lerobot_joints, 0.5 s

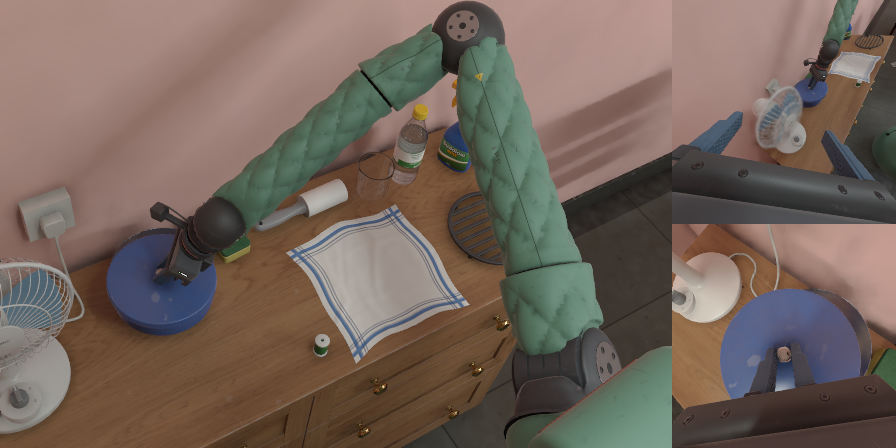R joints -47 124 25 118 -113 36 63, 758 -397 137, 49 6 -87, 10 -99 -1, 20. L joints 78 24 -39 81 102 -87 116, 890 32 528, 3 -82 -57, -86 27 -43, 110. Torso joints 657. Camera 404 420 1476, 5 -61 -79, -96 -23 12
{"right_j1.pos": -47.0, "right_j2.pos": 124.5, "right_j3.pos": 24.6, "right_j4.pos": 117.7, "right_j5.pos": -112.9, "right_j6.pos": 36.2, "right_j7.pos": 63.1, "right_grip.pos": 18, "left_j1.pos": 77.9, "left_j2.pos": 23.7, "left_j3.pos": -38.6, "left_j4.pos": 81.4, "left_j5.pos": 101.6, "left_j6.pos": -87.2, "left_j7.pos": 116.1, "left_grip.pos": 100, "t1.pos": 657.3}

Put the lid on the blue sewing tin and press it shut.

{"right_j1.pos": -46.9, "right_j2.pos": 123.0, "right_j3.pos": 23.3, "right_j4.pos": 114.9, "right_j5.pos": -111.5, "right_j6.pos": 34.4, "right_j7.pos": 59.2, "right_grip.pos": 0, "left_j1.pos": 77.9, "left_j2.pos": 23.7, "left_j3.pos": -38.6, "left_j4.pos": 81.4, "left_j5.pos": 101.6, "left_j6.pos": -87.2, "left_j7.pos": 116.1, "left_grip.pos": 100, "t1.pos": 657.3}
